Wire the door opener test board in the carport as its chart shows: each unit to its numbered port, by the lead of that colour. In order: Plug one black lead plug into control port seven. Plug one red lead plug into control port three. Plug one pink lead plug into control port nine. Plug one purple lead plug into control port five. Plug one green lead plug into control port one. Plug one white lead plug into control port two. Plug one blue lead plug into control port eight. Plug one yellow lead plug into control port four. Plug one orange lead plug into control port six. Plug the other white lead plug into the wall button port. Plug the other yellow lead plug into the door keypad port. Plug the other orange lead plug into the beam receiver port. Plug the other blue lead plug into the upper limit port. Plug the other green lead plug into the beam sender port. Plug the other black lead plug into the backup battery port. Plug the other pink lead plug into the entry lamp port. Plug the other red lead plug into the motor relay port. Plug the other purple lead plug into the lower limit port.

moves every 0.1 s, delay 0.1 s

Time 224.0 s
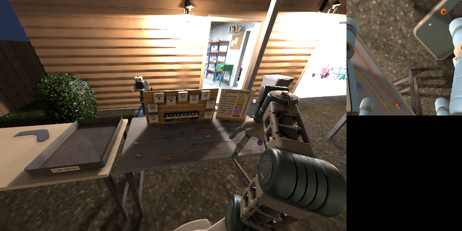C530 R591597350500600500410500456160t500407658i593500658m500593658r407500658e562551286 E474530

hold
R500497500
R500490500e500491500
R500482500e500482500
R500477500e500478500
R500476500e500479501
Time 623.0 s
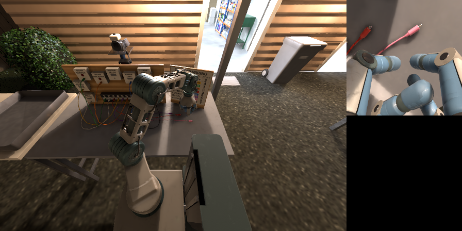C548 R529647396500600499505499400022t500480657i525500657m500520657r524500599e483561344 E410548

R505532502501505502500
R500530501501502500500
R499523500
R499516500
R499509500
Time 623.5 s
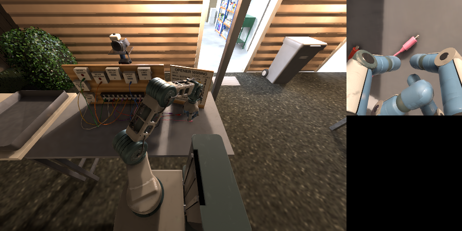C548 R533662397495600500493499400022t500480657i525500657m500520657r524500599e491568349 E410548

hold
hold
hold
Rt500505500i507500499m500496500
hold
Ri508500500
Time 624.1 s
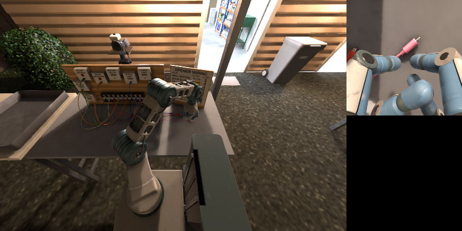C548 R532664397495600500493500400020t500481657i526500657m500519657r524500599e491569349 E410548

Rt500501500i510500501
Ri511500501
Ri509500501
hold
hold
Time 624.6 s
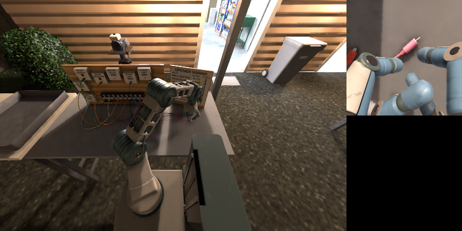C548 R532664397495600500493500400013t500484657i540500657m500516657r524500599e491569349 E410548

hold
R502505502
R503510505500501500500
R503514507500502500500
R502515507500502500500
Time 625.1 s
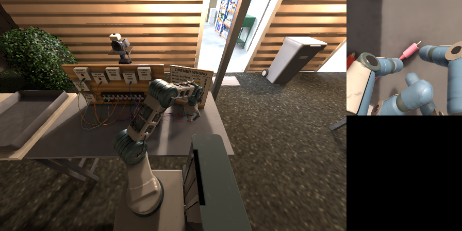C548 R533667399495600500492500400013t500484657i542500658m500516657r524500599e493570350 E410548

R502511504500502500500
R502508501
R501505500
R501504500i501500500
hold
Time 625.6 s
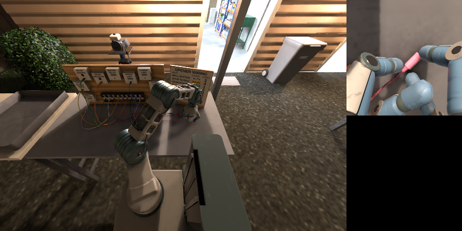C548 R534672400495600500490500400013t500484657i543500658m500516657r524500599e495574353 E410548

Ri501500499
hold
hold
hold
Ri500500501
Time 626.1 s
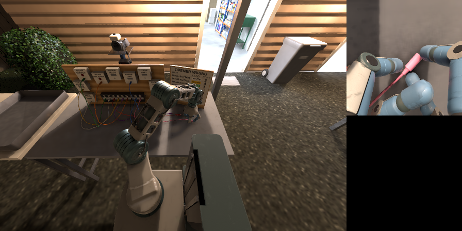C548 R534672400495600500490500400013t500484657i544500657m500516657r524500599e495574353 E410548

Rt500502500i498500501m500497500
Rt500504500m500496499
Rt500505500i498500501m500495499
Rt500506499m500495498
Rt500507497m500495498
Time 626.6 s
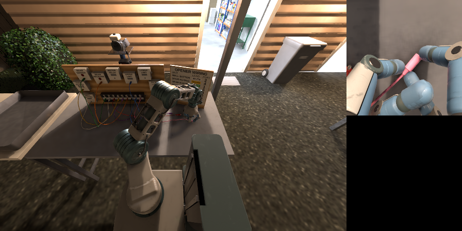C548 R535672400495600500490500400005t500488658i542500658m500512656r524500599e495574353 E410548

Rt500509496i500500499m500494497
Rt500508496i501500499
Ri502500499
hold
Rt500506497i502500500
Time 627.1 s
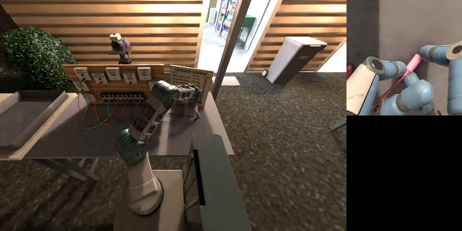C548 R534672400495600500490500400002t500492657i543500657m500512657r524500599e495574353 E410548

Ri501500500m500493496
hold
hold
R500496500i499500500
R500492500
